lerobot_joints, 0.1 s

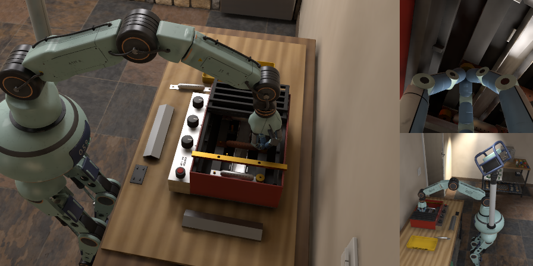R joints -5 54 59 -1 56 -167, 673 56 931, 10 0 -100, -99 13 -10, 2, tips 0 -10 146, 7 4 145, -8 4 145. Torso joints 307. Base. Camera 633 -758 1954, -12 62 -77, 98 19 0
{"j1.pos": -4.9, "j2.pos": 54.2, "j3.pos": 58.5, "j4.pos": -1.1, "j5.pos": 56.2, "j6.pos": -167.2, "grip.pos": 1, "thumb_x.pos": 0.0, "thumb_y.pos": -9.9, "thumb_z.pos": 145.7, "index_x.pos": 6.9, "index_y.pos": 4.2, "index_z.pos": 145.3, "middle_x.pos": -8.0, "middle_y.pos": 3.6, "middle_z.pos": 145.3, "t1.pos": 306.7, "forward.pos": 0.0, "left.pos": 0.0, "turn_left.pos": 0.0}

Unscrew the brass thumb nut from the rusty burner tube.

{"j1.pos": -4.9, "j2.pos": 53.7, "j3.pos": 59.0, "j4.pos": -1.1, "j5.pos": 55.8, "j6.pos": -149.4, "grip.pos": 7, "thumb_x.pos": 0.0, "thumb_y.pos": -12.7, "thumb_z.pos": 146.4, "index_x.pos": 10.8, "index_y.pos": 6.7, "index_z.pos": 146.5, "middle_x.pos": -10.9, "middle_y.pos": 6.5, "middle_z.pos": 146.5, "t1.pos": 306.9, "forward.pos": -0.1, "left.pos": 0.0, "turn_left.pos": 0.0}
